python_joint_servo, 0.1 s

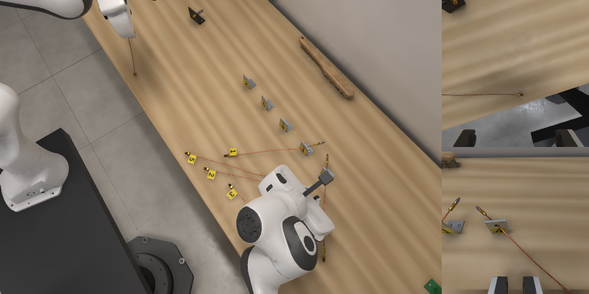R joints -62 81 80 127 -136 62 -98, 675 -209 65, 72 0 -69, 0 -100 -1, 15. L joints 61 -30 -71 135 -30 56 -190, 533 467 211, 7 -6 -100, -33 -94 3, 80. Camera 402 -320 954, 16 37 -91, 83 -55 -8
right.servo_j([-1.074, 1.418, 1.393, 2.213, -2.375, 1.086, -1.705])
right.gripper.move(0.015)
left.servo_j([1.070, -0.530, -1.242, 2.351, -0.530, 0.983, -3.313])
left.gripper.move(0.080)

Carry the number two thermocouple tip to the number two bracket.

right.servo_j([-0.965, 1.406, 1.427, 2.215, -2.329, 1.365, -1.477])
left.servo_j([1.070, -0.530, -1.243, 2.351, -0.530, 0.983, -3.314])
